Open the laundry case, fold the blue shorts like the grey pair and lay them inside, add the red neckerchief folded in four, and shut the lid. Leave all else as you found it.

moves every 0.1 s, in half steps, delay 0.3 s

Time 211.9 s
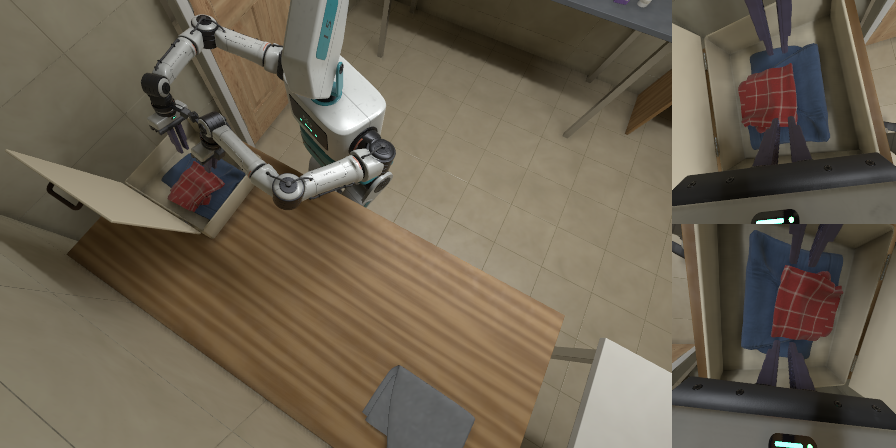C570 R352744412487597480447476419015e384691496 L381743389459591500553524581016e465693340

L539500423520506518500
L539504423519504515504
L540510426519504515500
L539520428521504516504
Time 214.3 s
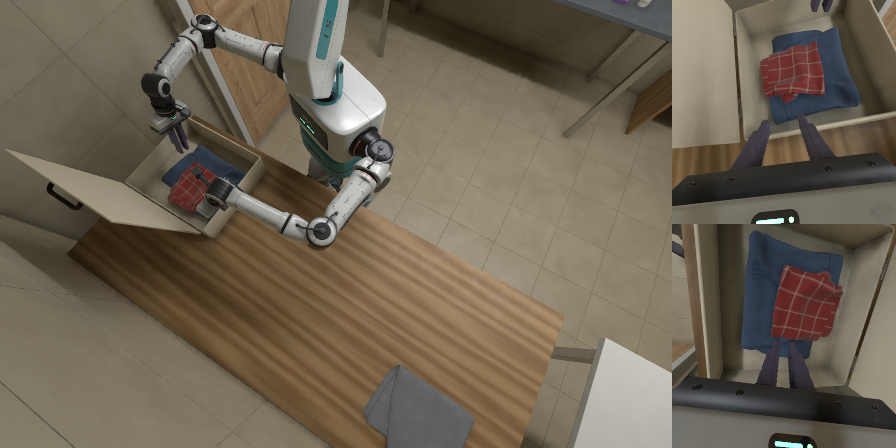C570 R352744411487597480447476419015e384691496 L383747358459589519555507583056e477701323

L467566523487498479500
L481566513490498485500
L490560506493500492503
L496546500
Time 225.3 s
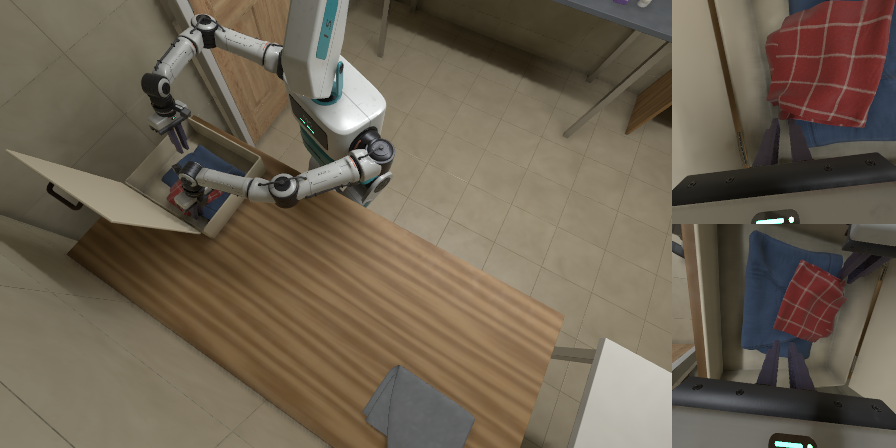C570 R352745411487597480447476419015e384691496 L363769354466593485552532579016e459705348

L553432500521508516510
L556430502523510515500
L554438503522508515500
L533462503513504510500
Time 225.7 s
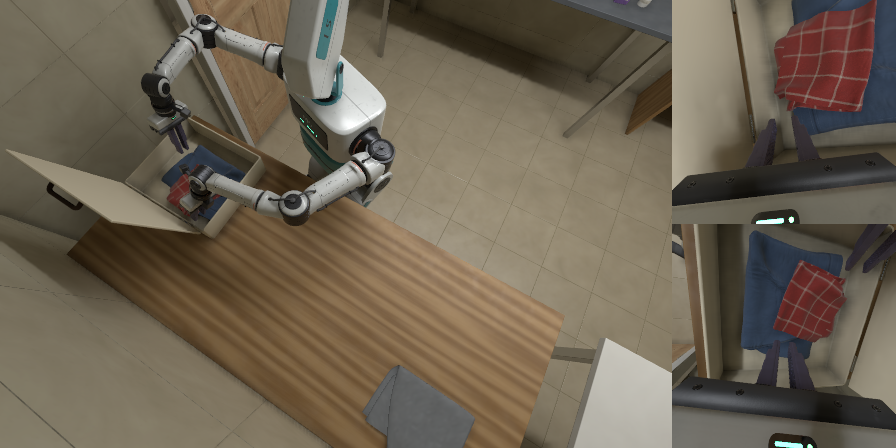C570 R352744411487597480447476419015e384691496 L369760351455589492551533579037e468701333

L511488501505502503500
hold
hold
R499500493500504500500 L511496492505502503500
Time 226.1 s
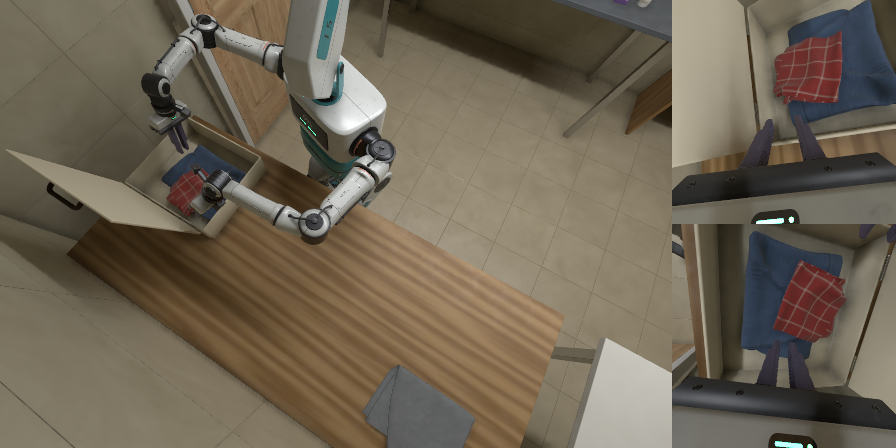C570 R352744411487597480447476419015e384691496 L378749352447585504552529580038e482699318

R498500487499510497503 L525494484511502509500
R496500479498516495500 L535492474516504512500
R495500472497520494505 L542490471520506514500
R496502463495526493500 L543488469519506515500
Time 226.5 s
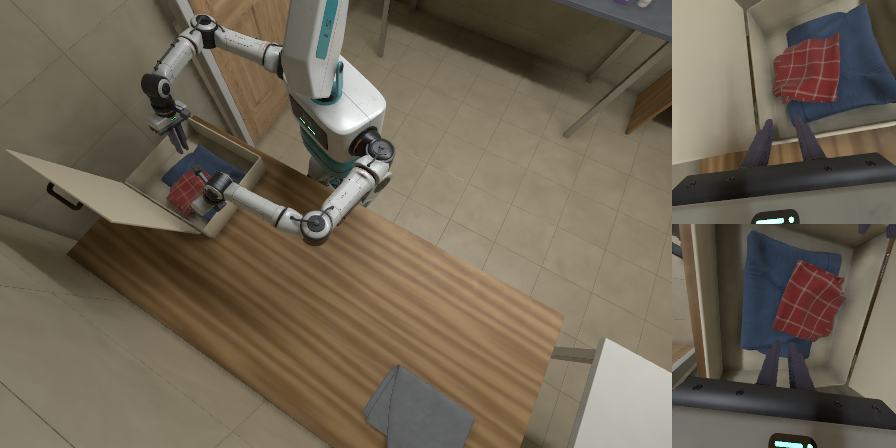C570 R351745410487597480444476421015e383690494 L380748350445583509552527581038e486701315

R496502459495532493503 L545488468519504515500
R495502456496534491500 L544488470522504515500
R496502454496534491503 L544488470522506515500
R497502452494534490500e499490458 L538490473516506512500
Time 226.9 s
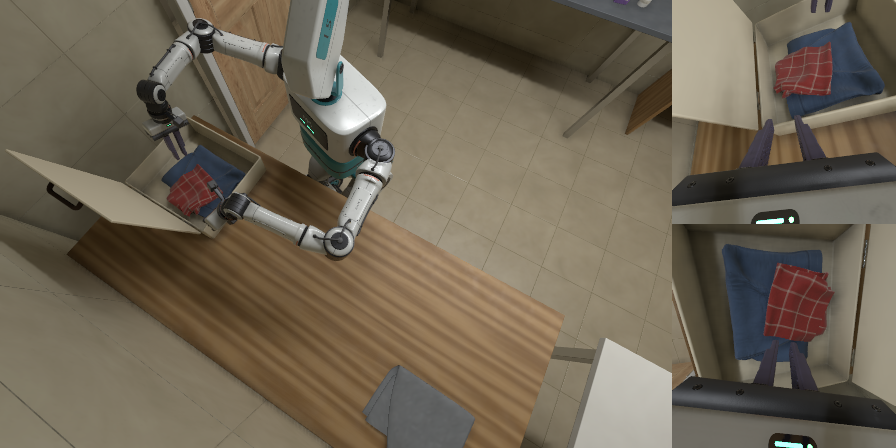C570 R350745403488597479429477434024e382690487 L389746343437574522553521582038e503708306

R498502455493534492503 L528492479513504510500
R497502457493536492500 L515496490
R500504456494536490503
R502504455493534492500 L499500502500500500500
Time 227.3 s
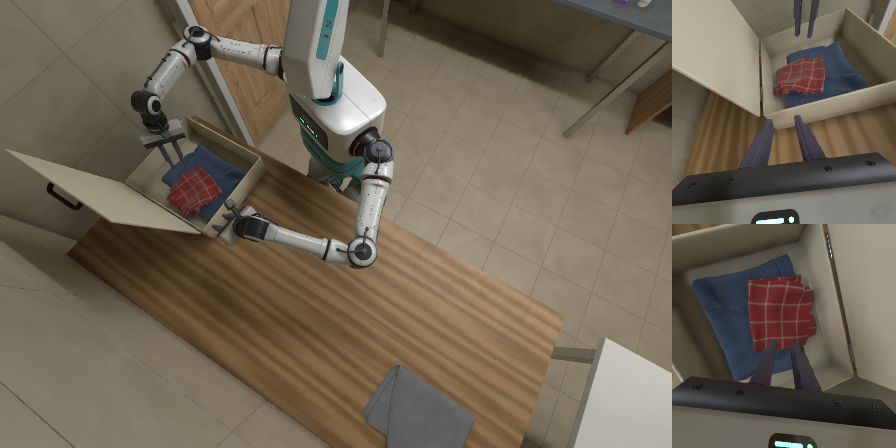C570 R349745394490597479414481452030e381689480 L397744338432565533554515583038e514713302

R504504456494534494500
R504504456492534498500
R504506456488534500504
R506510457487534502500
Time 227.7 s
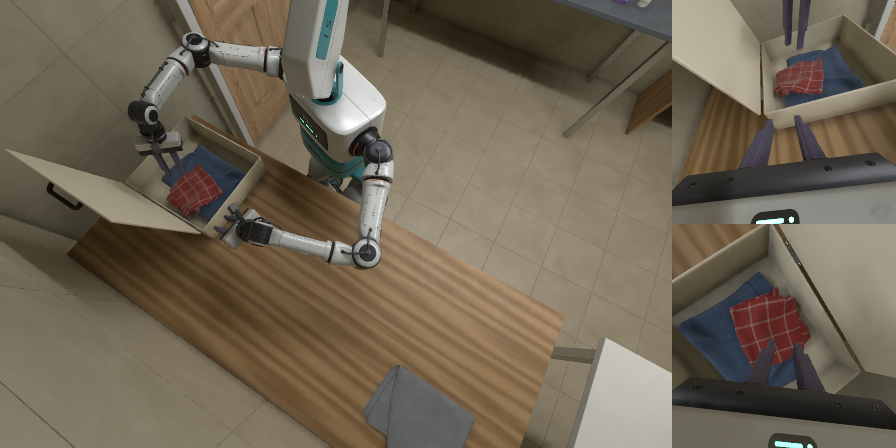C570 R349746383490597477403485481033e381688469 L398743337431564534554514583038e518714302

R508512457489536503503e504494477
R508516457490536501500e506492473
R508518457490534501500
R506522460487534502500
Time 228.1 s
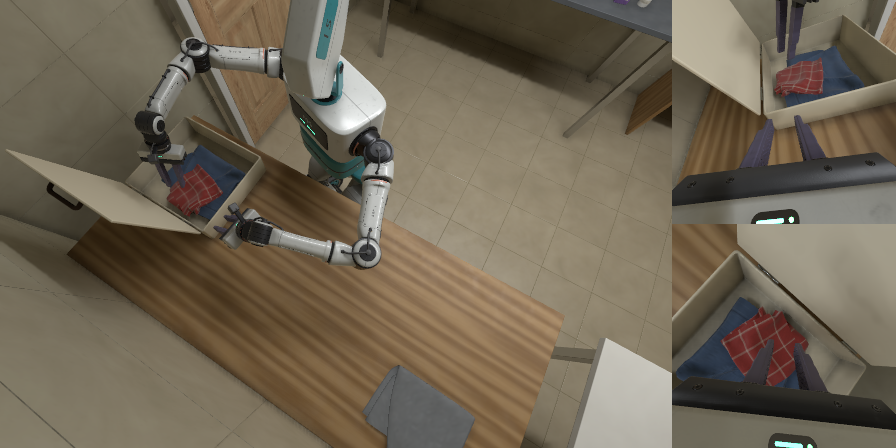C570 R350748375483595473401484505040e381689466 L398743337431564534554514583038e518714302

R506526460487536502504
R505528464490534501500
R504530465490532501500
R501534473492526502500
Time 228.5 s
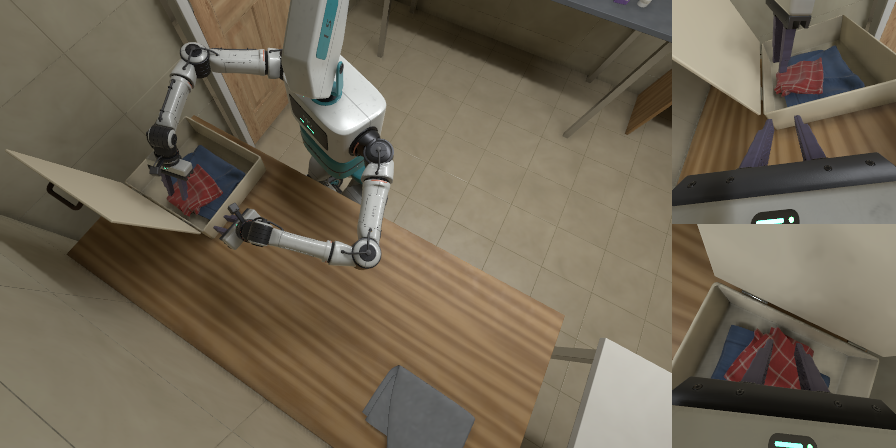C570 R351752366474592471407484532044e382688460 L398743337431564534554514583038e518714302

R499536481495518502500
R499534486
R500530491e501510489
R499520497e501502494
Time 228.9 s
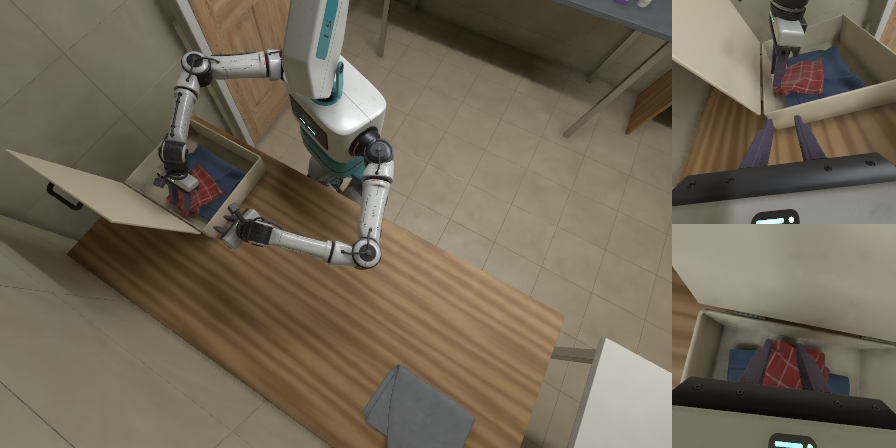C570 R352760358467590472417486553044e383691452 L398743337431564534554514583038e518714302

hold
hold
hold
R500510500
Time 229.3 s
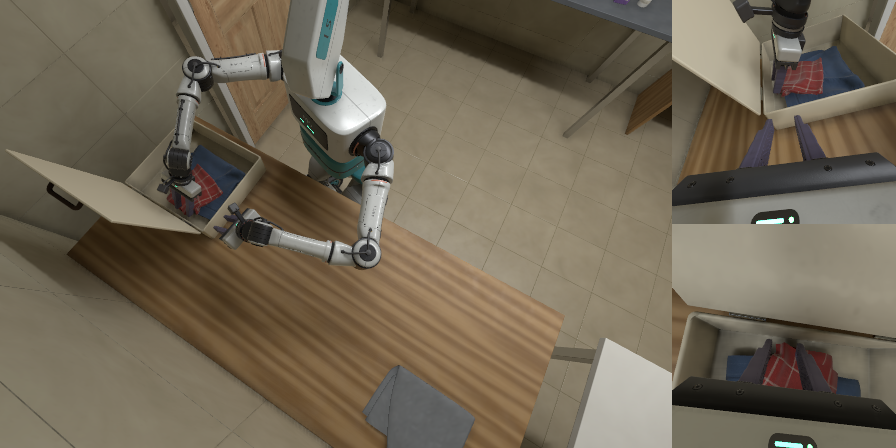C570 R352764357466590472417486554044e383693450 L398743337431564534554514583038e518714302

R500522500
R502530501
R502530501
R500524500
R500518500
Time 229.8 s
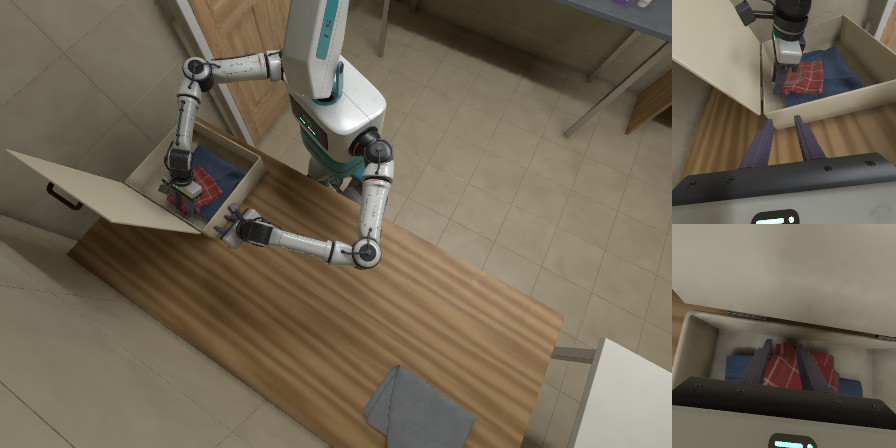C570 R352767357466590472417486554044e383694450 L398743337431564534554514583038e518714302

R500510500
hold
hold
R500500500500500500490
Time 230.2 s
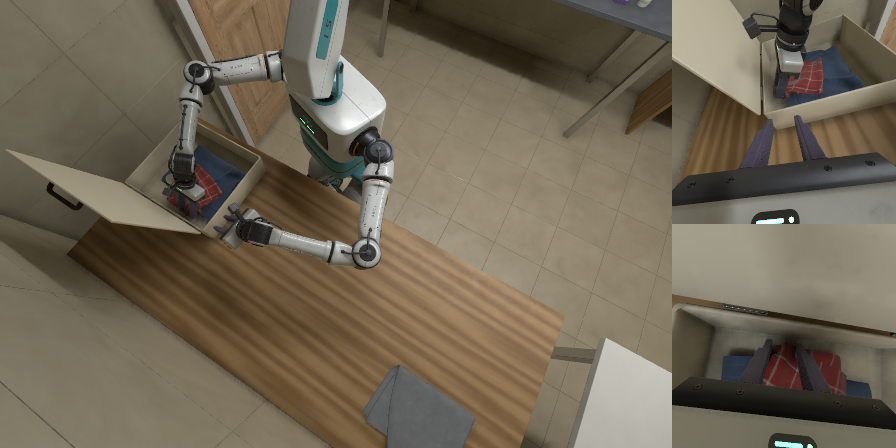C570 R352772357466590472417486554044e383696450 L398743337431564534554514583038e518714302

R500500500500500500490
R500500500500500500490
hold
hold
R500500500500500500490
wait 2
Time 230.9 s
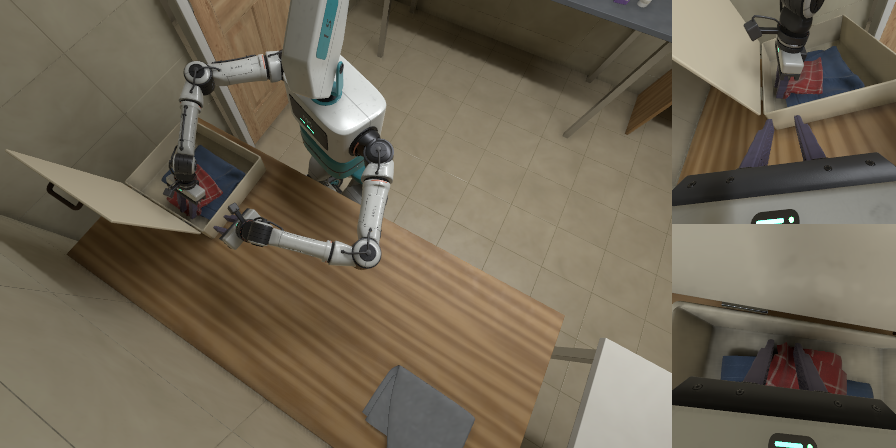C570 R352772357466590472417486554034e383697449 L398743337431564534554514583038e518714302

hold
hold
R500500500500500500497
hold
R500500500500500500490
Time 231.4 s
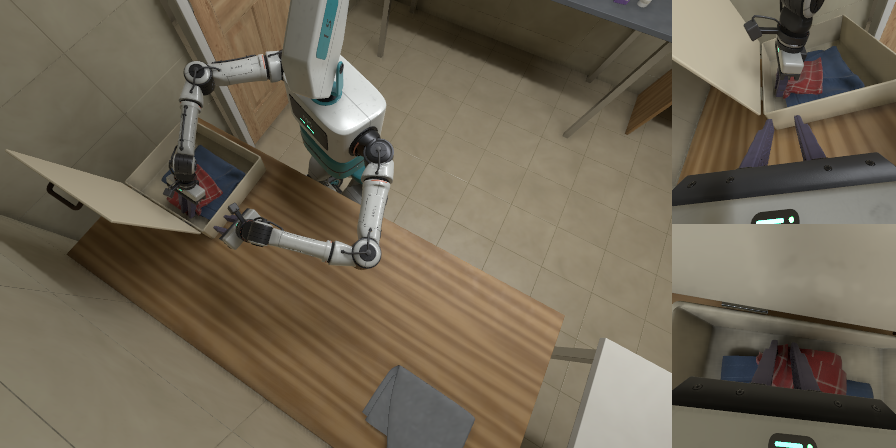C570 R352772357466590472417486554024e383697449 L398743337431564534554514583038e518714302

R500500500500500500490
R500500500500500500494
R500500500500500500494
hold
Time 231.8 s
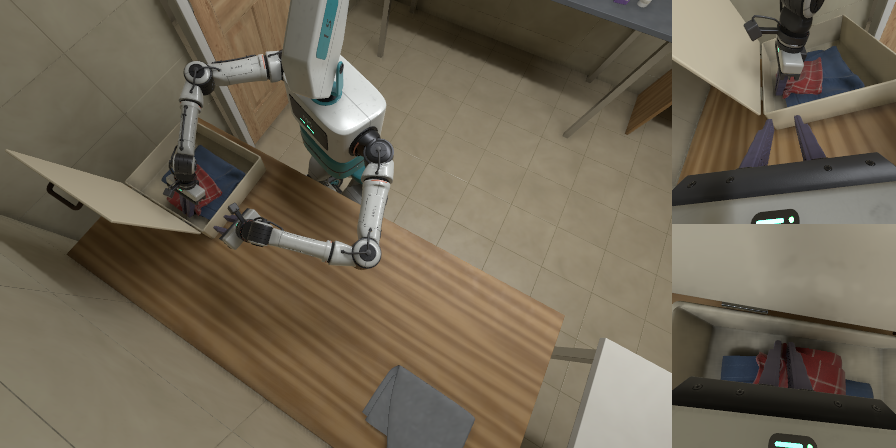C570 R352772357466590472417486554011e383697449 L398743337431564534554514583038e518714302

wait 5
R501494498
R503488495
R505486491
R508488491
R509490489498502499500
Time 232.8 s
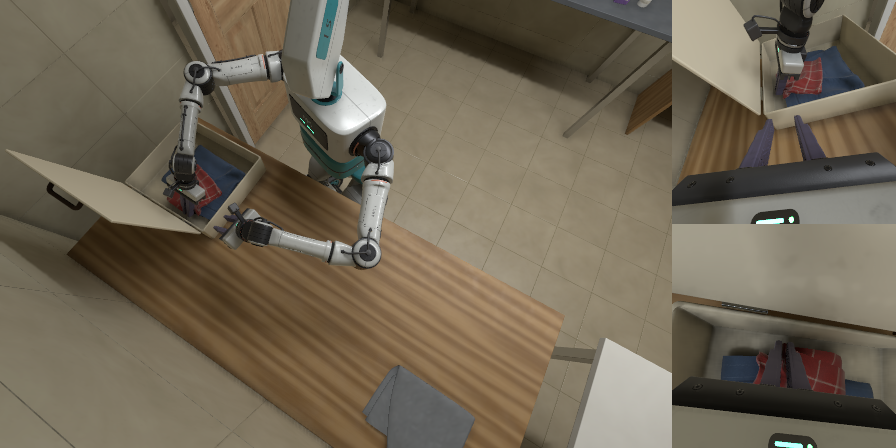C570 R352772357466590472417486554009e383697449 L398743337431564534554514583038e518714302

R510492490
R514496487497500496500
R515498486
R512500486499500497500
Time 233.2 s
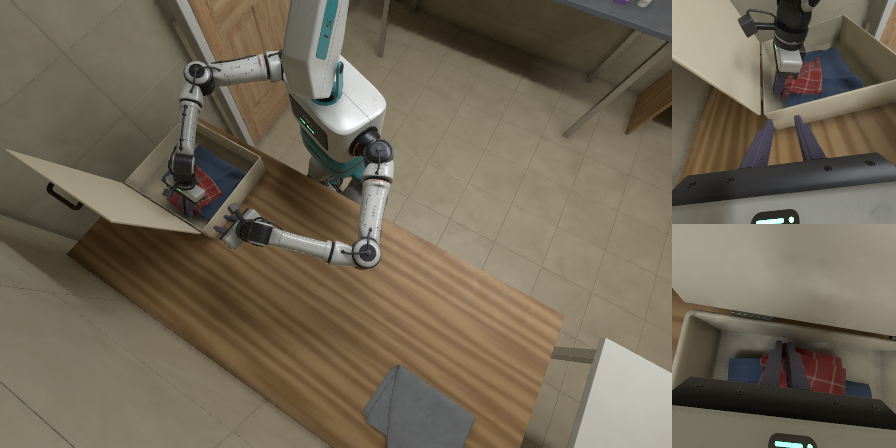C570 R353769355466590471417486554009e384696448 L398743337431564534554514583038e518714302

R511500488499500497500
hold
R503500499
hold
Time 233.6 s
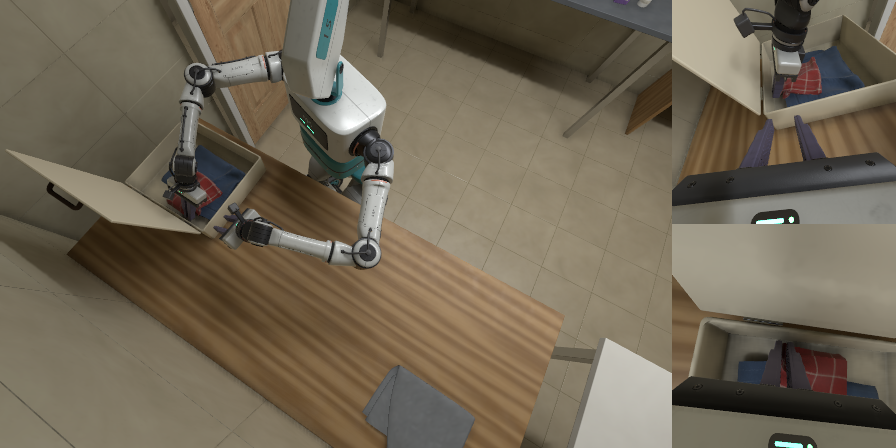C570 R356769352468590470417489554009e384696446 L398743337431564534554514583038e518714302

hold
hold
R497504501500500500510
R496508503500500500529
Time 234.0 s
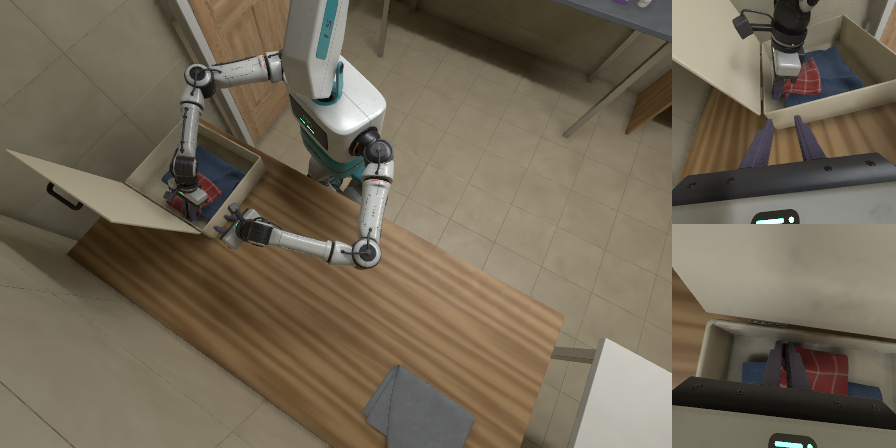C570 R357769351469590470417489554009e385696446 L398743337431564534554514583038e518714302

R498506503
hold
hold
R500498500
R498486503
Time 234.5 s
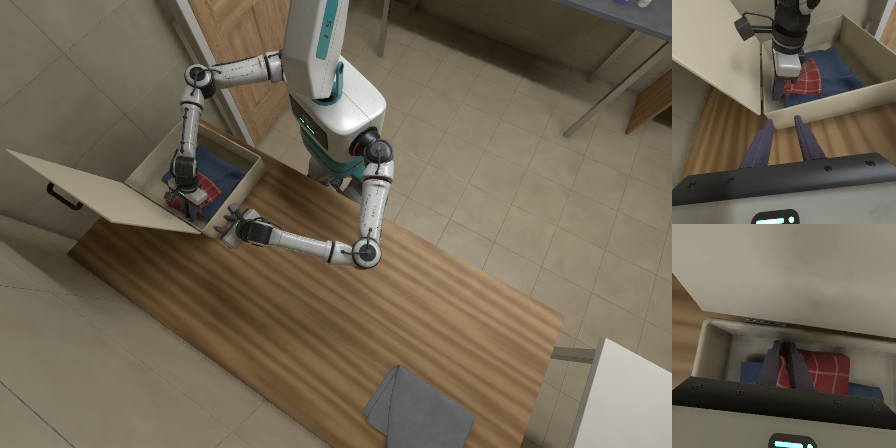C570 R357770352469590470417490554026e384697446 L398743337431564534554514583038e518714302

R499470506504500497500e503478502
R496456511508494498500
R493450517511488497503
R487450527514482496500
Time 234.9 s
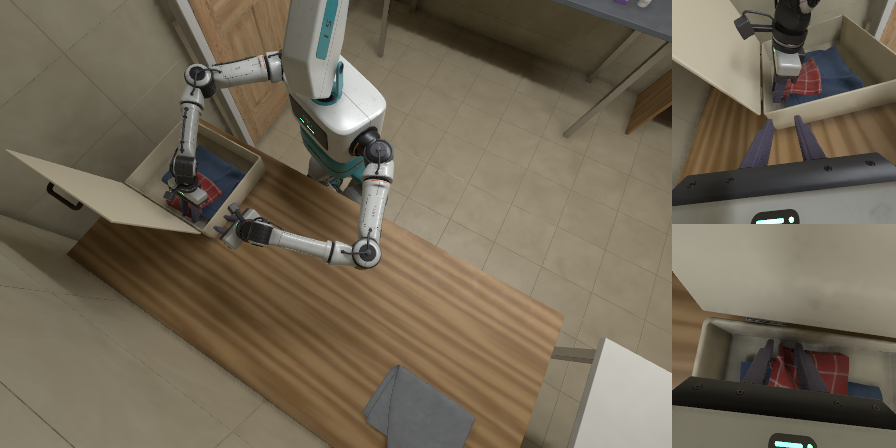C570 R357768352469590470417489554038e384696446 L398743337431564534554514583038e518714302

R483450534515476497500
R480456539516474495500
R479462541516474495505
R479470541515474497500
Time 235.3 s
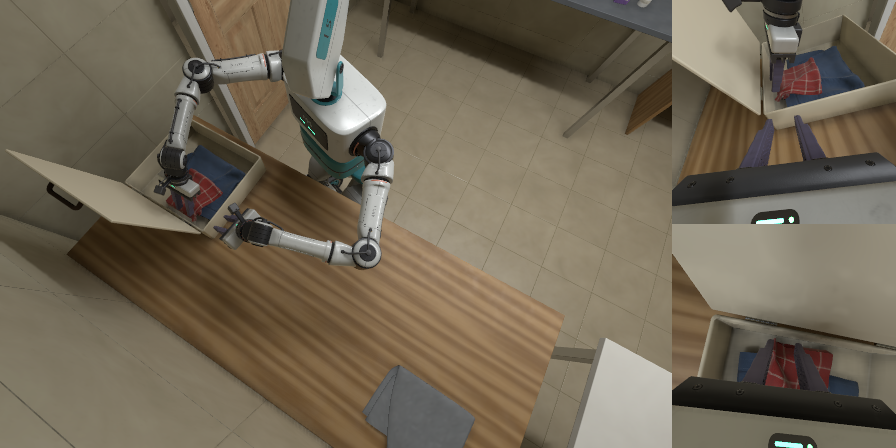C570 R355758356474593475412488547038e385691447 L398743337431564534554514583038e518714302

R479472541514472499500
R479474541515472502500
R480476539514472503504
R483478539512472502500e501484514
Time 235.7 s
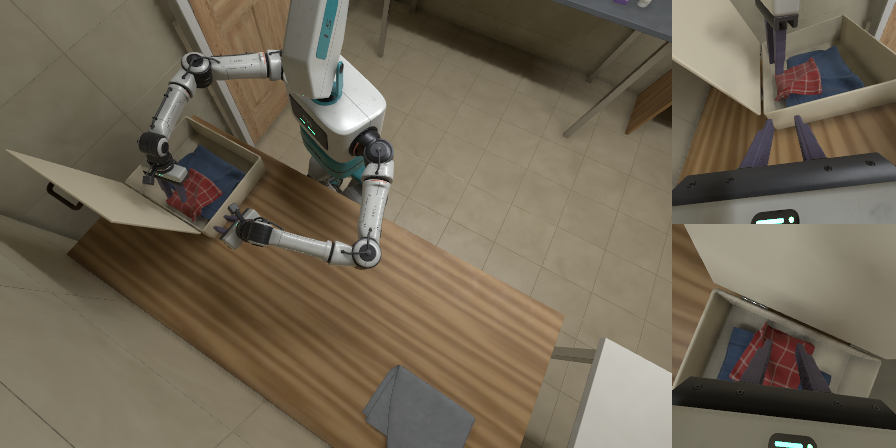C570 R351750365481596481405486527043e385688450 L398743337431564534554514583038e518714302

R485478540512472502500
R482480540512472502500
R484484541512472502504
R485488540511474504500
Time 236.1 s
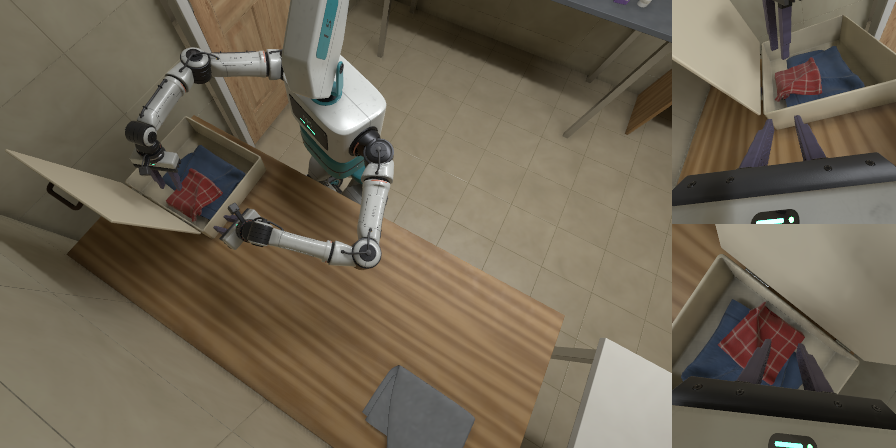C570 R347744374483598487401484504047e384686453 L398743337431564534554514583038e518714302

R488490534510476503500
R490494526508482502500
R492498518506488501500
hold
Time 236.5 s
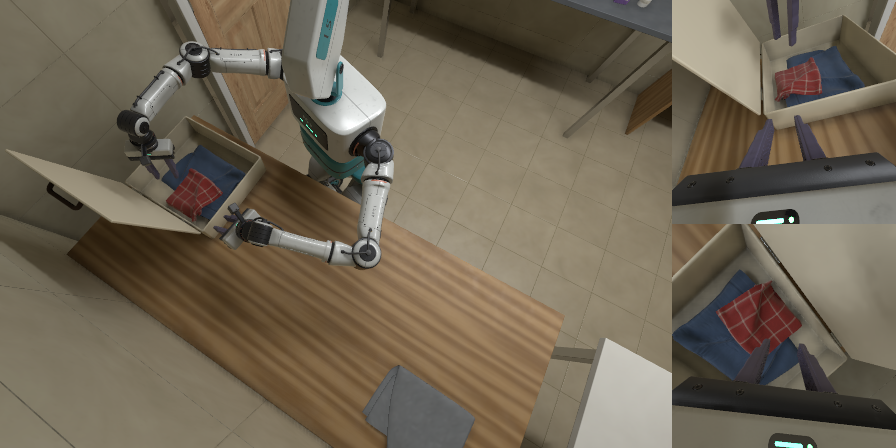C570 R344741383484598492403482482051e384684456 L398743337431564534554514583038e518714302

R499500502
hold
hold
R499502502497496501503
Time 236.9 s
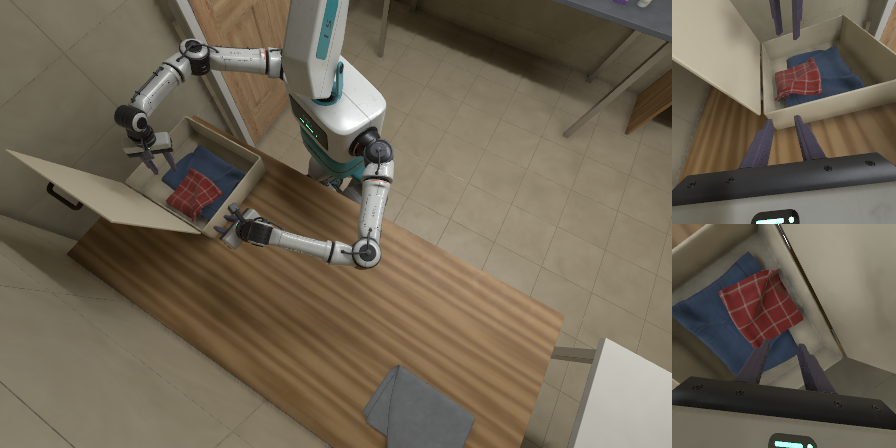C570 R342740387483598495406483472051e384684458 L398743337431564534554514583038e518714302

R497506505494490499507
R493510508488484498500
R492514509483478497507
R490516513480474498500
R490520513479472497506e491520564
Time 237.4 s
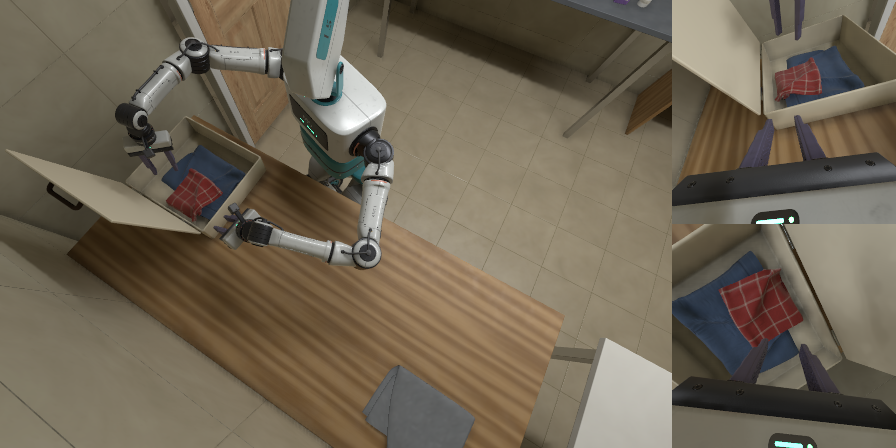C570 R342741387484598491407482468058e383684461 L398743337431564534554514583038e518714302

R489520512477472496500e493524561
R489518512479472497506
R489518512478472499500
R489518512478472499503
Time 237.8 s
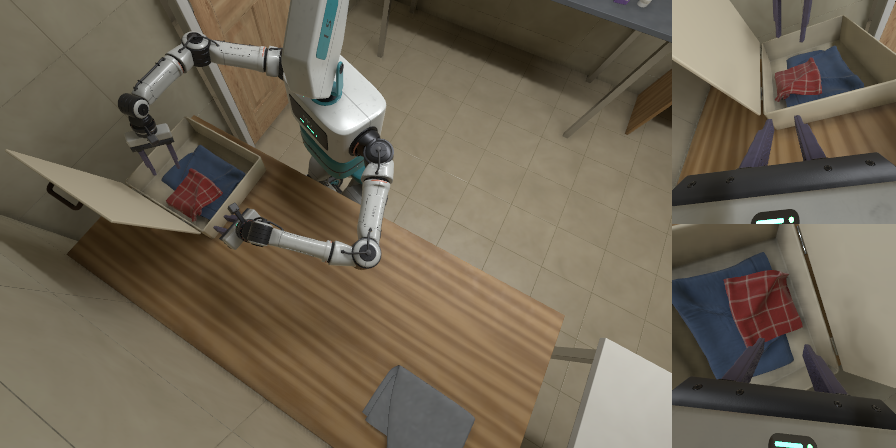C570 R340744390489596474415477453071e381689473 L398743337431564534554514583038e518714302

R489520515478472494500
R488520514479472493503
R488520514479472493500
R488520514479472493503
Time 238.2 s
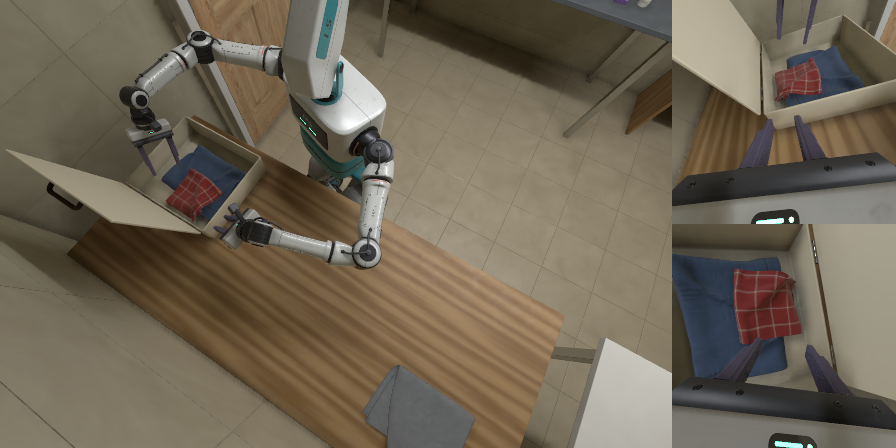C570 R337748393498590457426469440080e380696484 L398743337431564534554514583038e518714302

R488520514479472493500
R488520514479472493503
R489520512481474494500
R490518510482476495500
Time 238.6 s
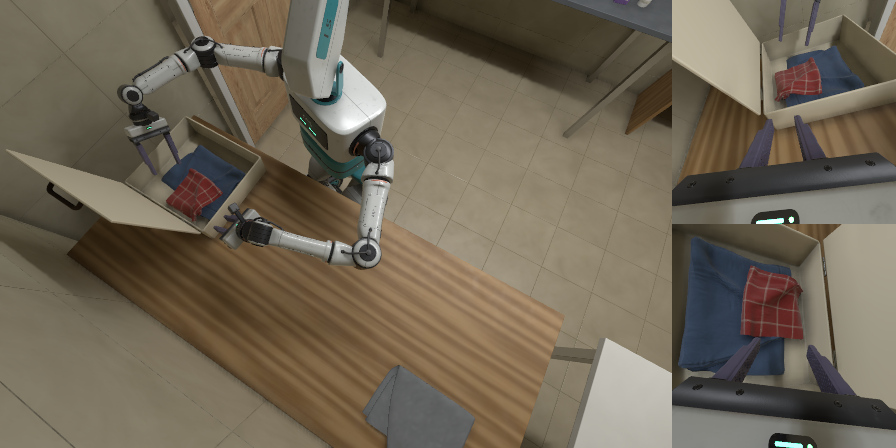C570 R335753396515580442439462430086e380705486 L398743337431564534554514583038e518714302

R492514509486482497500
R494510506490488497500
hold
R500502500500498500500
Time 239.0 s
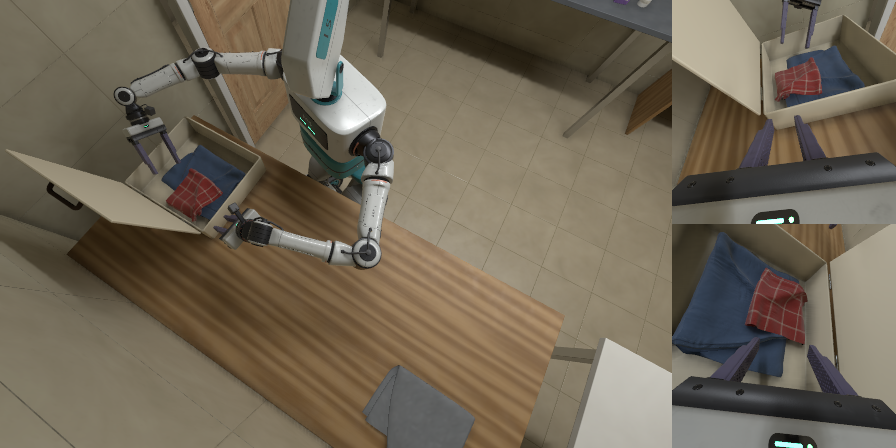C570 R332757399529571436450454426089e379710478 L398743337431564534554514583038e518714302

hold
hold
R503496499503502502500 L497500510497500496500
R508492502508504502494 L490498522495500493500
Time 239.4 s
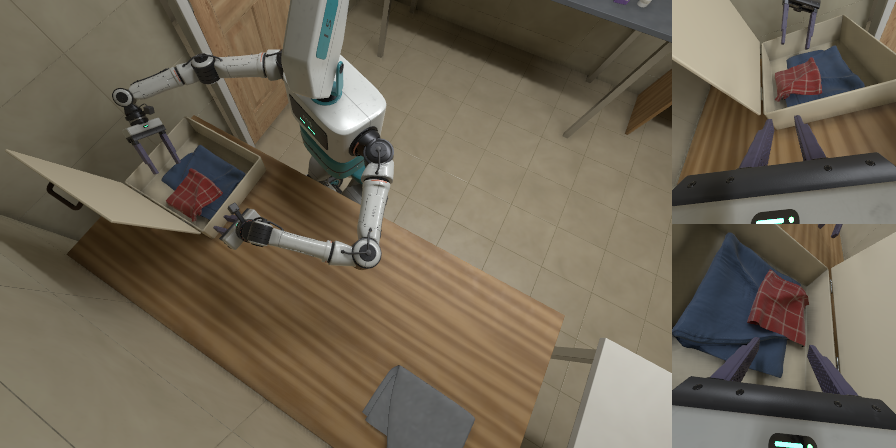C570 R332758399531570435452453426089e379711475 L398743337431564534554514583038e518714302

R514486503513508505500 L483496539489500487500
R519484504517510507489 L479496550487500483503
R524486502518510508500e504472541 L477498558484500480500e458480509
R526490503520512509494 L474502559483500477500
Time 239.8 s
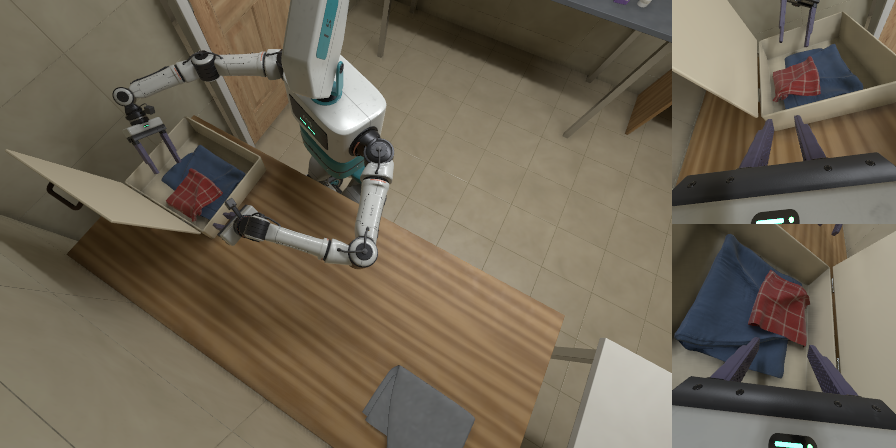C570 R333757400529573438451456425087e379710478 L397743340433567532555514583038e515713302

R526492503520512509500 L471502559484500475500e408448540
R525496505520512509494 L472504562483500477505e413444548
R529500502521510507500 L471508564484498480500
R531504502523510508494 L468516569485498482500
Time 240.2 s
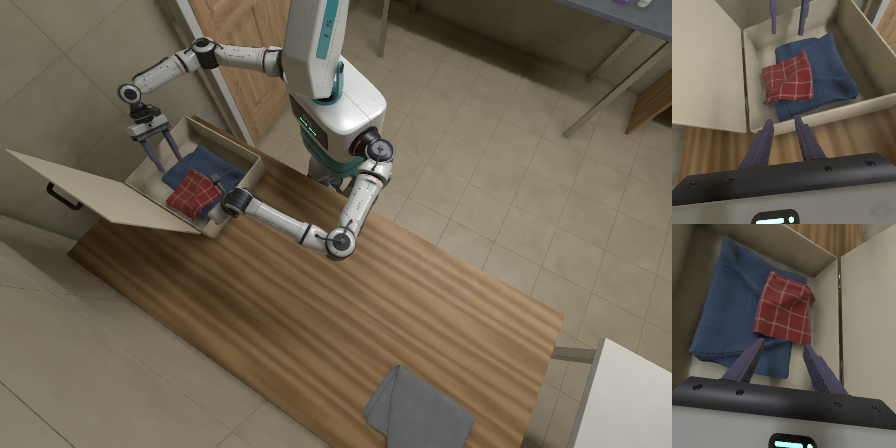C570 R339754400519583447447463424072e380705487 L391743353445580524557515581038e499706307

R533510503522508510500 L467528571487500483500
R535516504522508510493 L466536568486500485500
R530520503523508508500 L472544558486500485500
R525526500521508507500 L480550544486500485503
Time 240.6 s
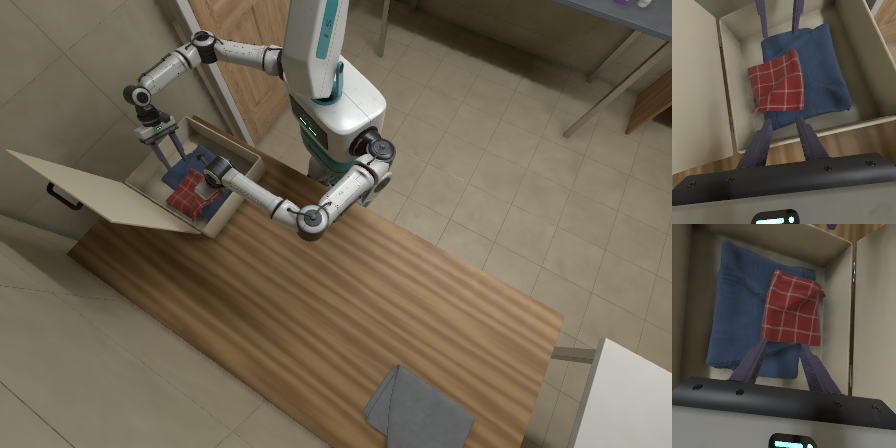C570 R346755400508592462443473423060e381700489 L384747369459591512559516579043e476696324

R518534501515506506500 L486558524492500491500
R512542500510502503500e498502487 L491560511497500496500
R505542498e499502493 L495552502
R501536498502500501497e499508497 L497540501
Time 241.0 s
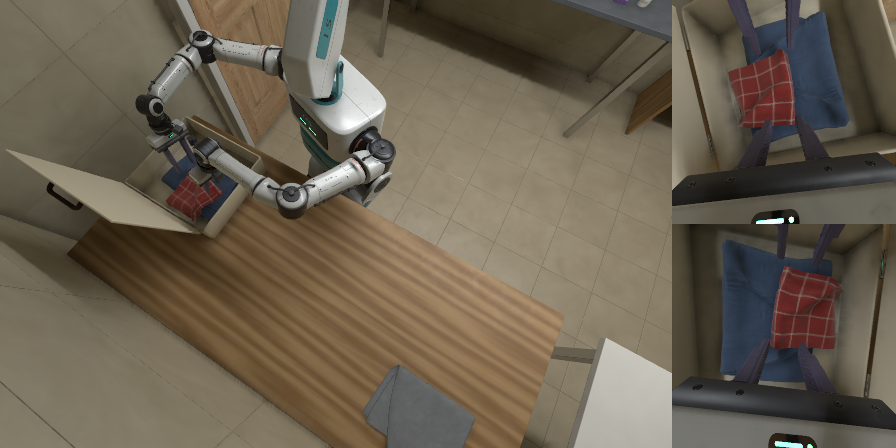C570 R351759401501597475440481423053e380698487 L380756379469595503561517577043e466696336

R500528500 L499528502
R500522500 L500520500
R500516500 L500516500
R500512500 L500512500
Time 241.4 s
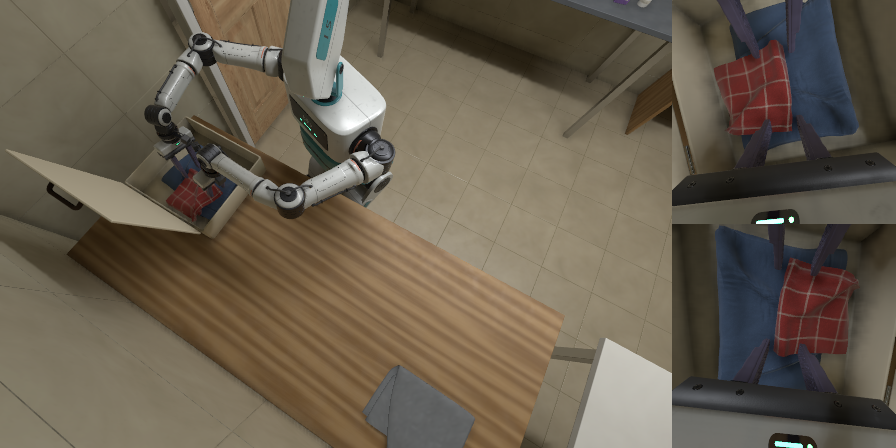C570 R352768401500598478439483422053e380700485 L379767380469595503561517577046e464702339

hold
R500502500 L500502500
hold
hold
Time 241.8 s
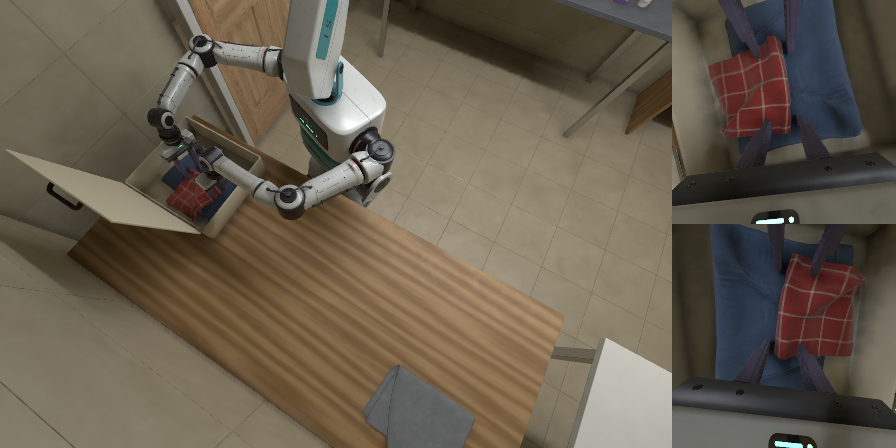C570 R352771401500598478439483422050e380701485 L379770380469595503561517577046e464703338

R500500500500500500490 L500500500500500500490
R500502500
hold
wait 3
R500500500500500500490 L500502500500500500491
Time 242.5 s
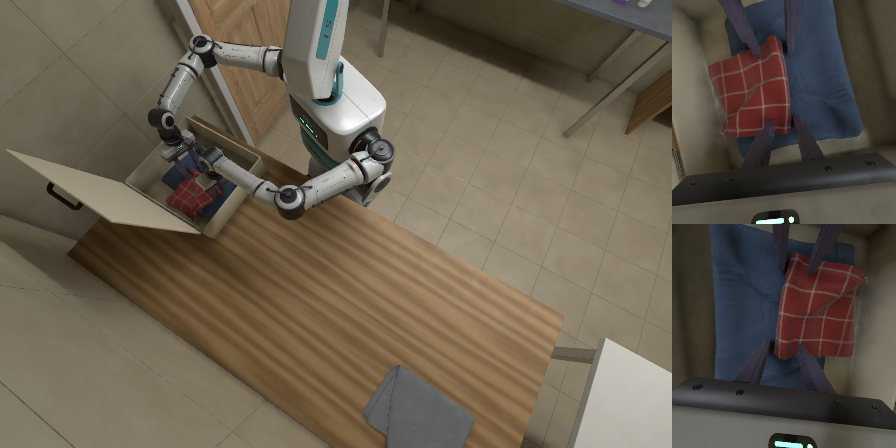C570 R352771401500598478439483422041e380701485 L379770380469595503561517577036e464703338

hold
hold
hold
R500502500500500500490 L500500500500500500491
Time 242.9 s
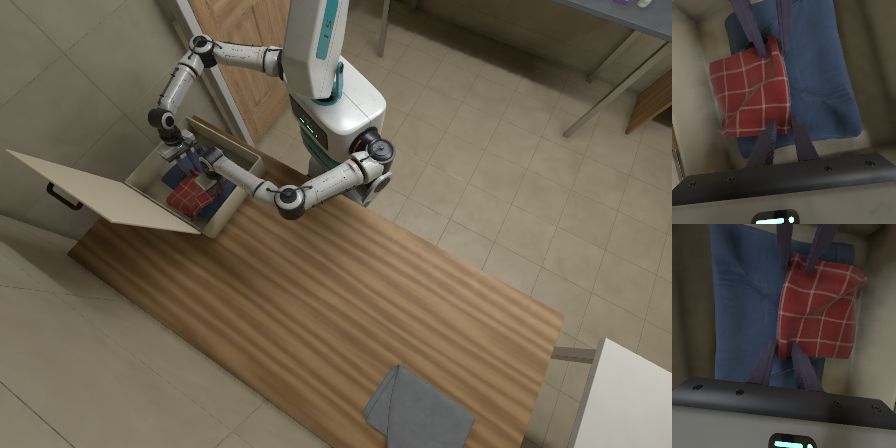C570 R352771401500598478439483422030e380701485 L379770380469595503561517577027e464703338

hold
L500502500
hold
R500500500500500500492 L500500500500500500493
L500500500
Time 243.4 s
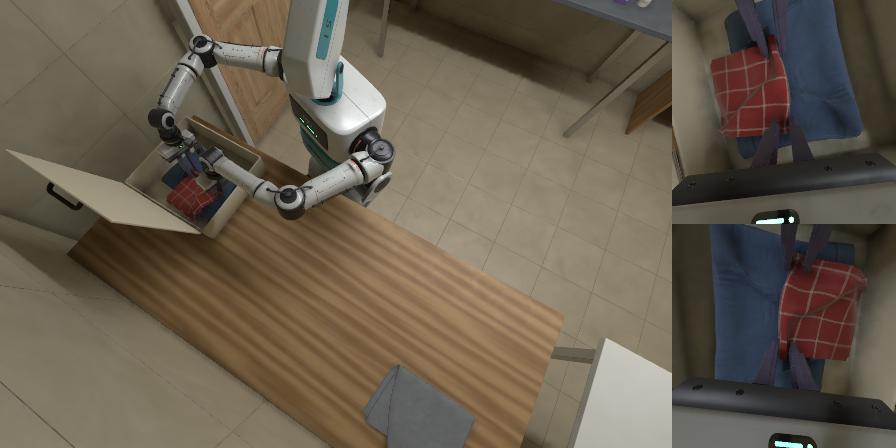C570 R352771401500598478439483422020e380701485 L379770380469595503561517577018e464703338

R500502500
hold
R500500500500500500495 L500502500498500499496
R500500500
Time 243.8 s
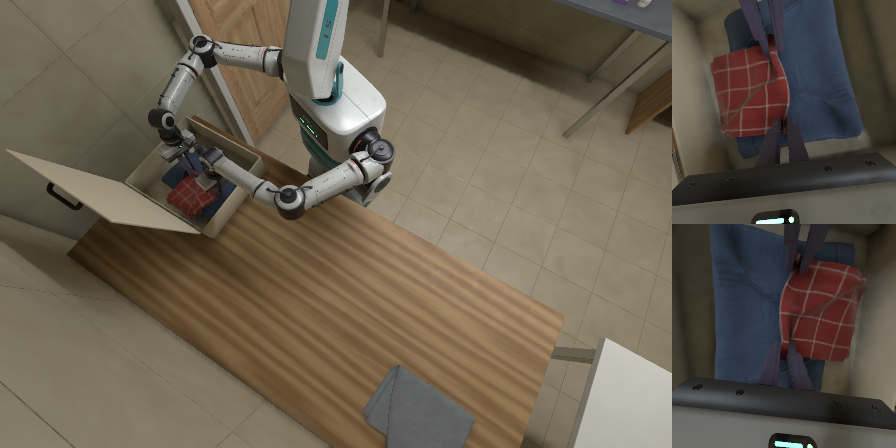C570 R352771401500598478439483422012e380701485 L379770380469595503561517577012e464703338

L500500500500500500497
L500500500
R500502500500500500495
hold
